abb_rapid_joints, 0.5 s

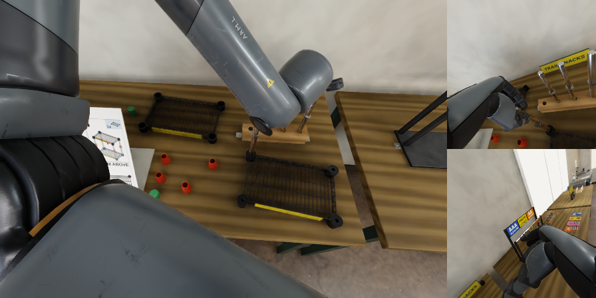R joints -9 41 47 131 -115 76 -114, 468 -346 410, 59 61 -53, 72 -70 0, 96, tips 17 -13 122, 29 106 123, 6 107 125, -18 107 121. L joints 125 52 -122 135 78 -77 152, 481 113 241, 3 -1 -100, -64 -77 -1, 10, tips 17 -33 124, 25 -59 125, 6 -60 126, -13 -40 66. Torso joints 753. Base. Camera 113 32 643, 46 25 -85, 47 -88 0
T_ROB_R: MoveAbsJ [-9.1,41.3,47.0,131.4,-114.7,75.7,-113.9], vmax, fine, tool0;
T_ROB_R: g_MoveTo 96.0;
T_ROB_R: Set_thumb [16.8,-12.7,121.9];
T_ROB_R: Set_index [29.1,106.0,123.5];
T_ROB_R: Set_middle [5.6,107.0,124.6];
T_ROB_R: Set_ring [-18.0,106.8,121.1];
T_ROB_L: MoveAbsJ [124.8,52.4,-122.4,135.5,78.2,-76.9,152.2], vmax, fine, tool0;
T_ROB_L: g_MoveTo 10.0;
T_ROB_L: Set_thumb [17.2,-33.0,123.8];
T_ROB_L: Set_index [24.5,-58.6,124.7];
T_ROB_L: Set_middle [5.6,-60.4,126.1];
T_ROB_L: Set_ring [-13.1,-40.0,66.3];
Set_torso [752.9];
Set_base [0.0,0.0,0.0];

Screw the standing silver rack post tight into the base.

T_ROB_R: MoveAbsJ [-9.2,41.1,47.2,131.4,-114.5,75.7,-114.0], vmax, fine, tool0;
T_ROB_L: MoveAbsJ [124.7,52.3,-122.1,135.5,78.6,-76.8,152.1], vmax, fine, tool0;
T_ROB_L: g_MoveTo 0.0;
T_ROB_L: Set_thumb [18.6,-49.0,118.7];
T_ROB_L: Set_index [23.7,-48.3,122.1];
T_ROB_L: Set_middle [5.6,-51.2,121.3];
T_ROB_L: Set_ring [-13.1,-40.0,64.3];
Set_base [0.1,0.0,0.0];
